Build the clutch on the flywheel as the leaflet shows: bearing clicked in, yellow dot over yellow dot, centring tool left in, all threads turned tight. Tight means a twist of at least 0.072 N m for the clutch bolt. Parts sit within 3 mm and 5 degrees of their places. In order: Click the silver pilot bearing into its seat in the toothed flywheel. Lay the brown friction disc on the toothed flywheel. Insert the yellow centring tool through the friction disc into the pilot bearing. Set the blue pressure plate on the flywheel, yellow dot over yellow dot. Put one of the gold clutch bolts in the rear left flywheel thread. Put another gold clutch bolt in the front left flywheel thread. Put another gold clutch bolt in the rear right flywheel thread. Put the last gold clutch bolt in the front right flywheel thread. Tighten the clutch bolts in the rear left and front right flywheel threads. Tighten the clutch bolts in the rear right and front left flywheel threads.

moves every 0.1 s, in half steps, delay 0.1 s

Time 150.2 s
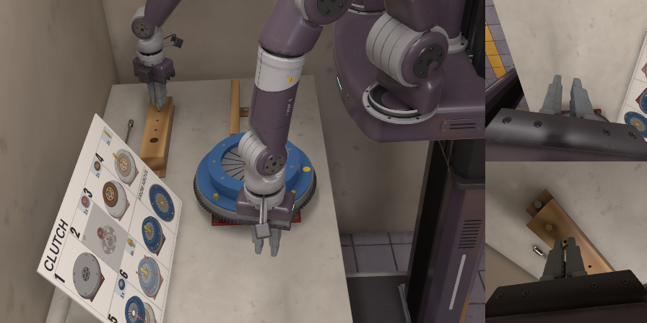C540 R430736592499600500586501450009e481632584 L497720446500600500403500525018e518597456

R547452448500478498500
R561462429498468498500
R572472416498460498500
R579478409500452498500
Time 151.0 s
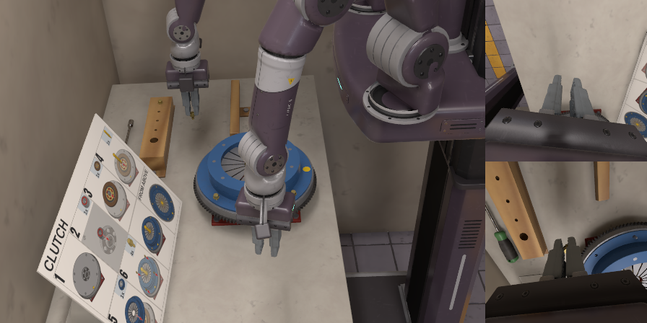C540 R456723559499600500600501503009e490605564 L498720446500600500403500525018e518597456

R556510437498466498500
R542524456500478498500
R527536472500488500500
R513538487
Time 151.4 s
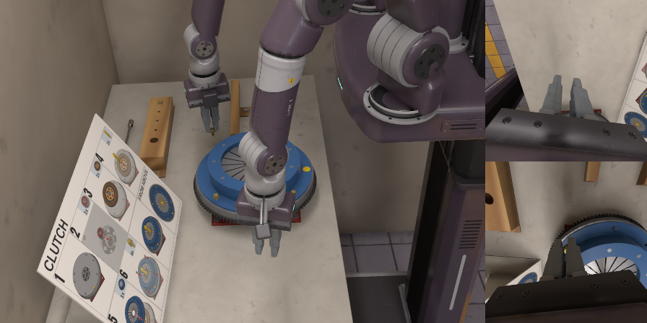C540 R467726546500600501597500525009e493604554 L498720446500600500403500525018e518597456

R508530497
R504518498
R502508500
R502502500
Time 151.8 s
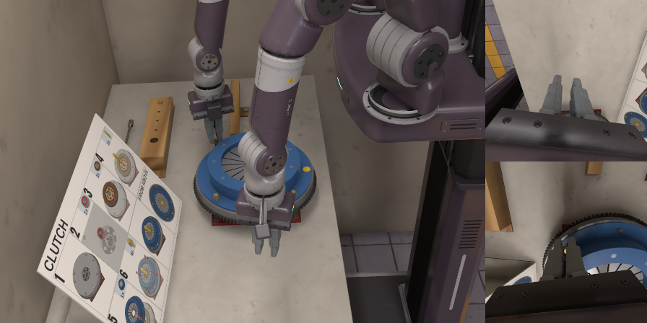C540 R468732544500600500597500526009e492609551 L497720446500600500403500525018e518597456

hold
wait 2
R506500501
R508504499
R506506499
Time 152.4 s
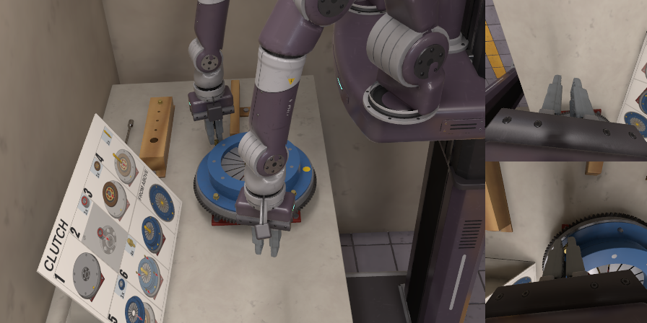C540 R468733544500600500597500526009e492610551 L498720446500600500403500525018e518597456

R504508498
R502508500
R502508502
R502506502
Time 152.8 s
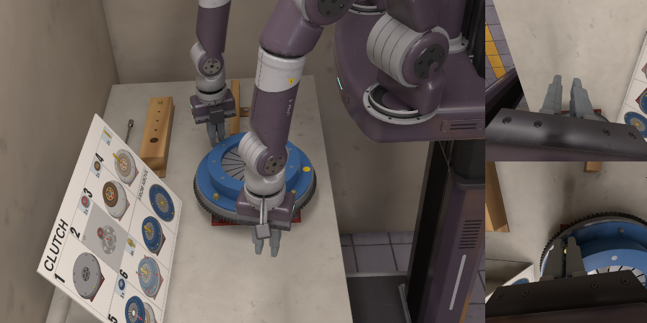C540 R469735544500600500597500526009e491611551 L498720446500600500403500525018e518597456

R502506502
R502506500
R502506500
R502498502
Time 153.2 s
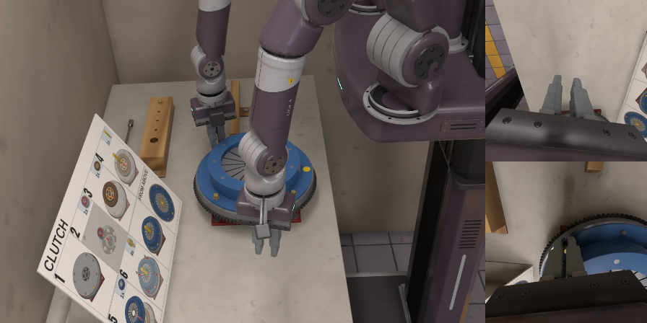C540 R469736544500600500597500526009e491613550 L498720446500600500403500525018e518597456

hold
hold
hold
hold
